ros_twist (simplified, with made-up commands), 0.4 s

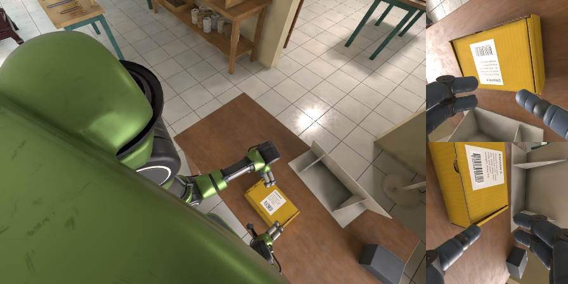R 295 -113 945, 82 -13 -56, 55 -9 83, 40, tips 0 -29 145, 12 28 146, -12 28 147. L 434 43 970, -13 -48 -87, 44 75 -49, 40, tips 0 29 130, 12 -28 130, -12 -28 130. Base. Camera 79 45 1810, 35 34 -88, 70 -72 0

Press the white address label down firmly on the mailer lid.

finished: true
